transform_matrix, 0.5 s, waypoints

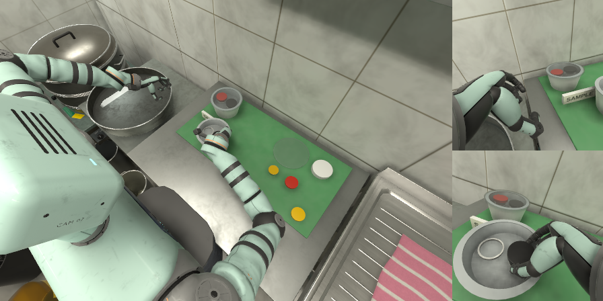R 451 132 81, 4 50 -86, 100 -9 0, 30, tips 14 10 105, 13 68 105, 5 38 53. L 432 416 151, 21 -56 -80, -98 -17 -14, 29, tips 13 -11 91, 13 -68 92, 5 -37 63. Base. Camera 129 -221 803, 35 34 -87, 66 -75 -3
right matrix: 0.083 0.996 0.045 0.451 0.860 -0.094 0.501 0.132 0.503 -0.003 -0.864 0.081; gripper: 0.030; thumb: 0.014 0.010 0.105; index: 0.013 0.068 0.105; middle: 0.005 0.038 0.053
left matrix: 0.060 -0.975 0.212 0.432 -0.809 -0.172 -0.562 0.416 0.585 -0.138 -0.799 0.151; gripper: 0.029; thumb: 0.013 -0.011 0.091; index: 0.013 -0.068 0.092; middle: 0.005 -0.037 0.063
base: 0.000 0.000 0.000

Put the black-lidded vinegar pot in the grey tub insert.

right matrix: 0.084 0.996 0.044 0.451 0.860 -0.095 0.502 0.132 0.504 -0.004 -0.864 0.079; gripper: 0.039; thumb: 0.014 0.003 0.105; index: 0.013 0.074 0.105; middle: 0.005 0.038 0.054
left matrix: 0.060 -0.975 0.212 0.432 -0.809 -0.172 -0.562 0.416 0.584 -0.138 -0.800 0.150; thumb: 0.013 -0.010 0.090; index: 0.013 -0.068 0.091; middle: 0.005 -0.037 0.062
